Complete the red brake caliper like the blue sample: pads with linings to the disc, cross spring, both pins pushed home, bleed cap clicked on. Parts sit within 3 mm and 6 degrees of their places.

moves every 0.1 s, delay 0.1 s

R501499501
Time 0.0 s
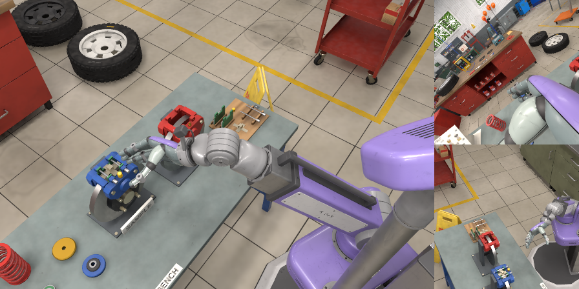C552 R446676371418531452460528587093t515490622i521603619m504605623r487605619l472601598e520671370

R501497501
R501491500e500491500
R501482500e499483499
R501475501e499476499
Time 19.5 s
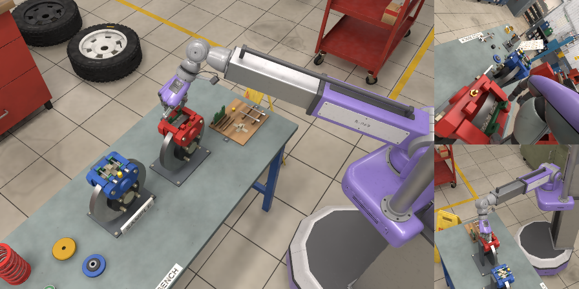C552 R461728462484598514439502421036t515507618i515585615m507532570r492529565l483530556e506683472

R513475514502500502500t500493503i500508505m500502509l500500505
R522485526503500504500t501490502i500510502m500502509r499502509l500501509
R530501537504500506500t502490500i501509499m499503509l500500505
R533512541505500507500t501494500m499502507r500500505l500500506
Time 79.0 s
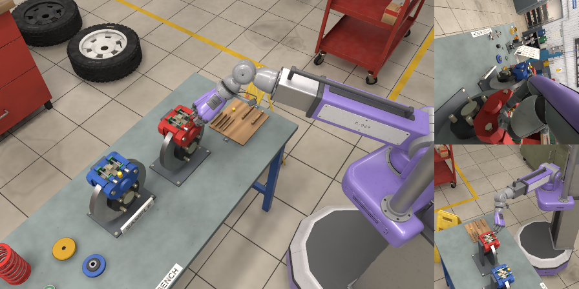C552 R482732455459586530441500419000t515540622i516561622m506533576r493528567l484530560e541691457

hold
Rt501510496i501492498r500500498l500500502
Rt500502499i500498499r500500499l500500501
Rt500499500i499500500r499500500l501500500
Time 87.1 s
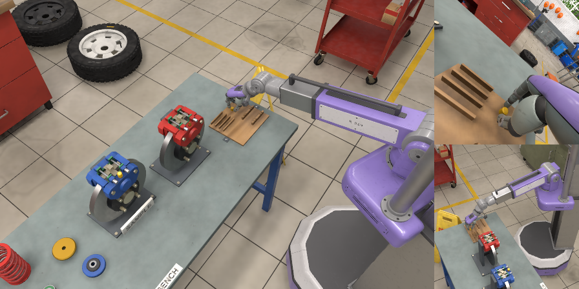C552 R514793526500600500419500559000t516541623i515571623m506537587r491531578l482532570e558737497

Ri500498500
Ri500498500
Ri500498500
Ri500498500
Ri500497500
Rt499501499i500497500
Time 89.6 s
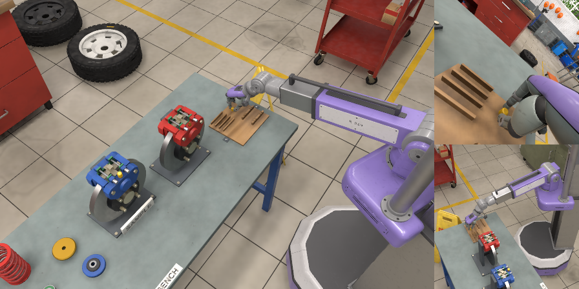C552 R514793526500600500419500559000t516541622i515566623m506535581r492529571l484529562e558737497

R500473497
R495462489
R490456480
R486456472
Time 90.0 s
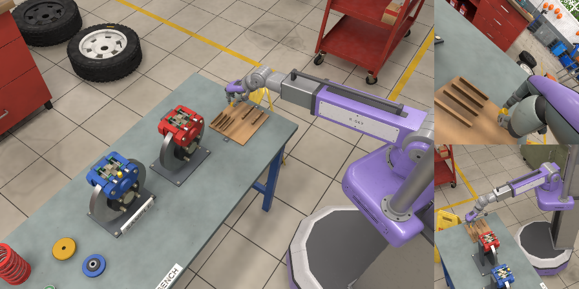C552 R513781523500600500419500559000t516541622i515566623m506535581r492529571l484529562e558729495

R484459467
R482460465
R482461465
R482460465
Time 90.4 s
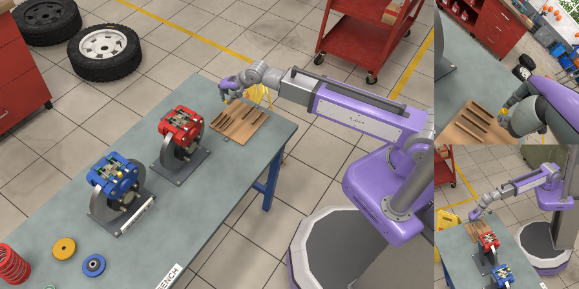C552 R505764509500600501420500559000t516541622i515566623m506535581r492529571l484529562e553715484

R483460465
R482460465
R482461465
R482461465
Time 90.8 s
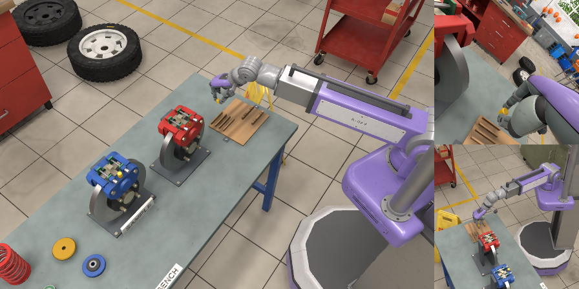C552 R498748495500600501420500559000t516541622i515566623m506535581r492529571l484529562e546702472

R481461463
R480464462
R480467460
R478472458
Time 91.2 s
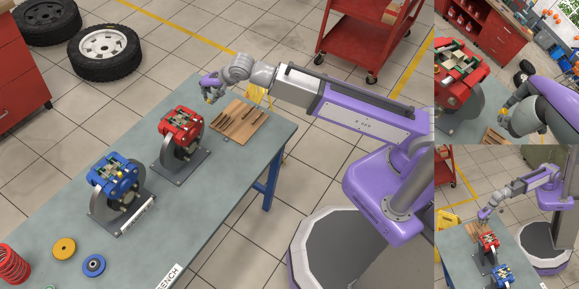C552 R489733479500600501420500559000t516541622i515566623m506535581r492529571l484529562e539689460

R477477456
R476486455
R478494456
R483499466
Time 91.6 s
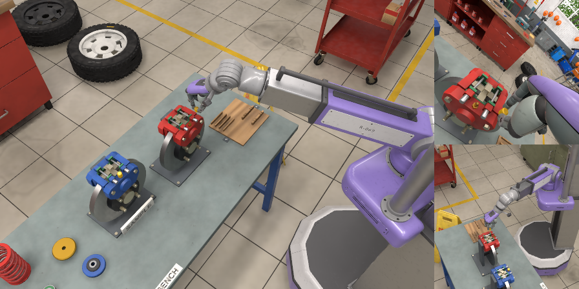C552 R479725461500600501420500559000t516541622i515566623m506535581r492529571l484529562e529681445

R489499477
R494499488
hold
hold
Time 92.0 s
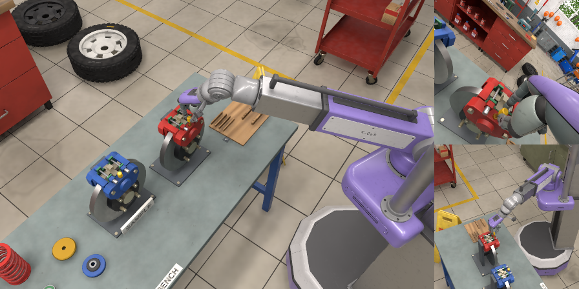C552 R475725452500600500420500559000t516541622i515566623m506535581r492529571l484529562e524680436

hold
R502500500501500502500
R502502499503500504500
R503504499503500504500
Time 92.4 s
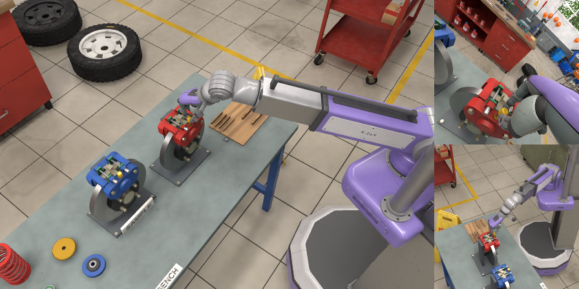C552 R475725452499600501420498559000t516541622i515566623m506535581r492529571l484529562e525681436

R502505499503500503500
R501505500502500502500
R501505500
R502505501
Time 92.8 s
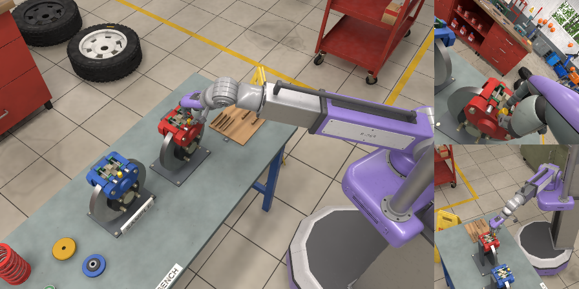C552 R475727452495600505420493559000t516541622i515566623m506535581r492529571l484529562e527684434

R501504501
R501502500
R501500500
hold
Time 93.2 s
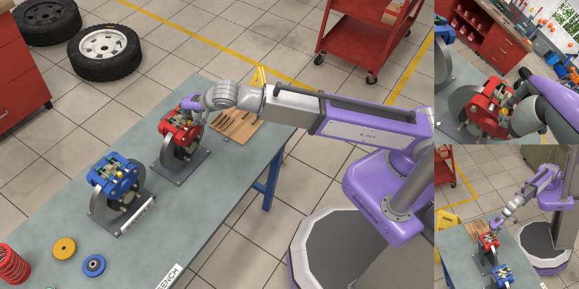C552 R475729452495600505420493559000t516541622i515566623m506535581r492529571l484529562e527686434

hold
Rt500506498i501492499m500501505r499502506l499503508
Rt501514493i502483496m500499501r500501503l499502505
Rt503523488i504475492m500498496r500500497l500501500
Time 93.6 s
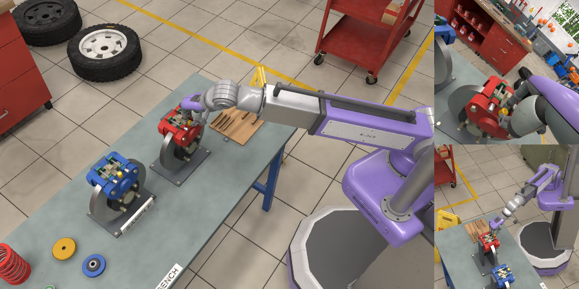C552 R475729452495600505420493559000t516541622i515565623m506536583r491530575l483531566e527686434

Rr500499496l501499496
Rm500499496r500499496
R501501500m500499496r500499496l501500496
R501502500m501499496r500499496
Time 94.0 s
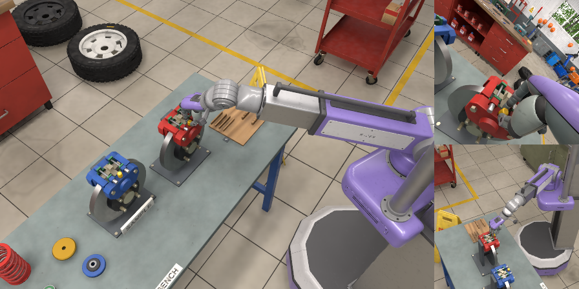C552 R475729452495600505420493559000t516542621i515564622m506535579r492529571l483530563e527686434

R501503500m501499496r500499496l501500497
R501503500m500499496r500499496l501500497
R501504500
R501505500m500499496r500500497
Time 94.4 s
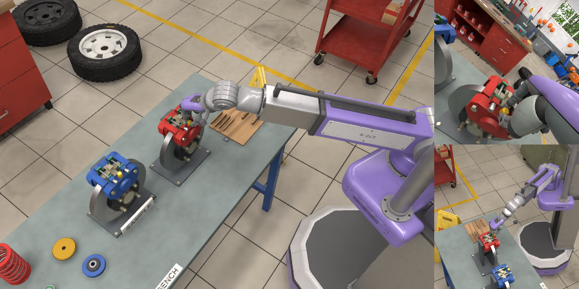C552 R475730452494600505420493559000t516542621i515564622m507534576r492528567l483530559e527687434

R501506501
R501506501t503520490m500499496r500501498l500501500
hold
hold
R501503500
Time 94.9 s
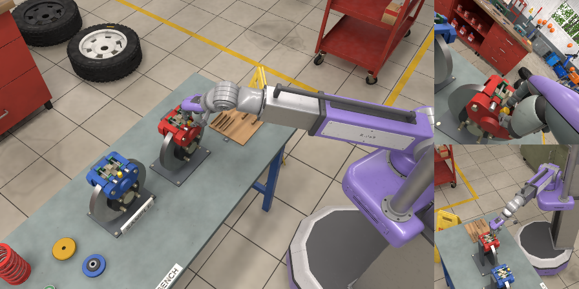C552 R475731452494600505420492559000t516543621i515564622m507533571r492528565l483531557e527688434

R501501500
R501499500
R501498501
R501496501
R501495500
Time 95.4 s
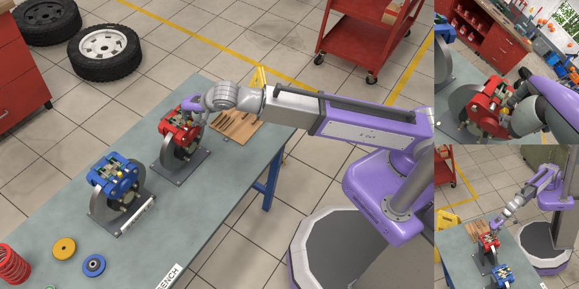C552 R475730452495600505420493559000t516542621i515564622m507533571r492528565l483531557e527687434

hold
hold
R502496500
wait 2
R501499500
hold
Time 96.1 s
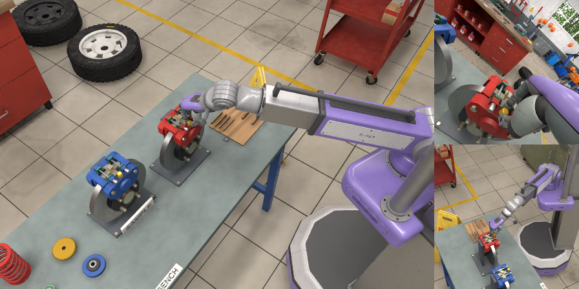C552 R475730452495600505420493559000t516542621i515564622m507533571r492528565l483531557e527686434

hold
hold
R501499500
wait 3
Rt502516493i503483496
Rt501505498i501495499
Rt500499500i500501500r500500499
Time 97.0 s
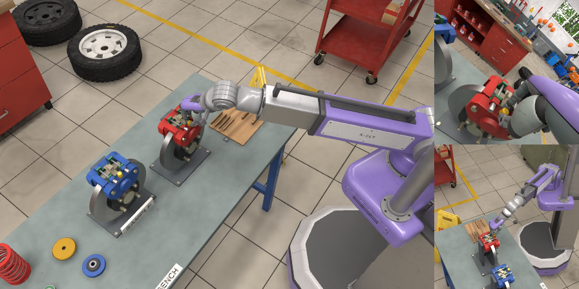C552 R475730452495600505420493559000t516542621i516564622m507533571r492528565l483531557e527687434

Rr500500501
Rt500499500r499500500
Ri500501500r500500499
Rt500497500i500503500r500500499
Rt500490500i500509500m500500503r500500503l500500502
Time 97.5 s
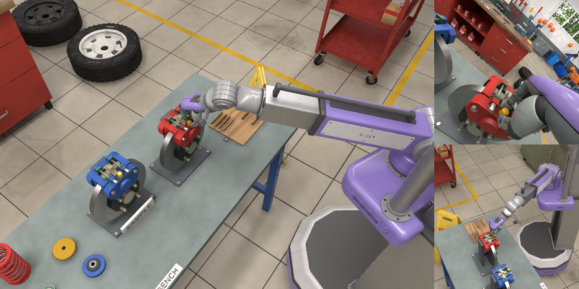C552 R475730452495600505420493559000t515539622i516567623m507533570r492528565l483531557e527687434

Rt500487500m500501510r500500505l500500508
Rt500489500m500501507r499502508l500499508
R501496500i500501500m500503510r499502506l499500505
R502484500i500499500m500502507r500501503l500500502
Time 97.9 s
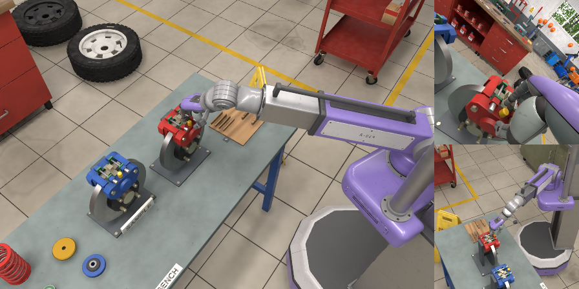C552 R475730452495600505420493559013t515527622i516575623m507533578r492529573l483531564e527687434

R504471499500500501500i500498500m500502507r500501503l500501502
R510461494502500503500i500497500r500501504l500502506
R518458488504500506500
R528461480507500509500i500497500
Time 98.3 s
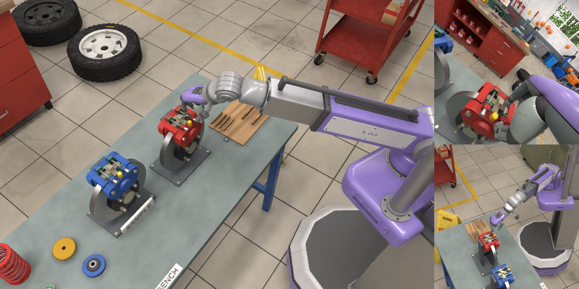C552 R477718450492599507420489559014t515525622i516573623m507536586r492531577l482532568e529679433

R534468475508500511500
R536472474508500511500l500500501
R534474476508500511500
R527480481506500509500i499500500
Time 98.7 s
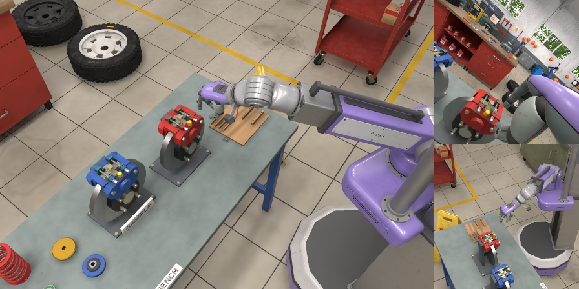C552 R490704441477596517423471557013t515525622i516570623m507536586r491531578l482532570e547673422

R517487488504500506500
R508494494
hold
hold
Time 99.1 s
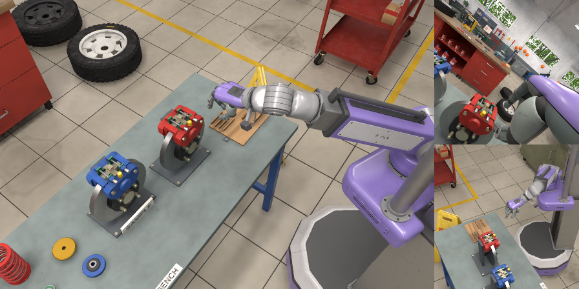C552 R496699436470593522426462555013t515525622i515570623m507536586r492531578l482532570e558673415

hold
hold
hold
hold
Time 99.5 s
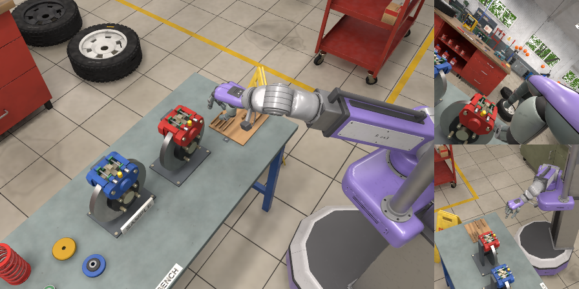C552 R496699436470593522425463555013t515525622i515570623m507536586r492531578l482532570e557673415

hold
hold
hold
hold
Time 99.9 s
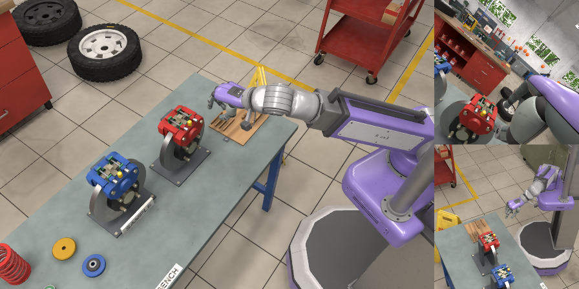C552 R496699436470593522425463555013t515525622i515570623m507536586r492531578l482532570e557673415

done
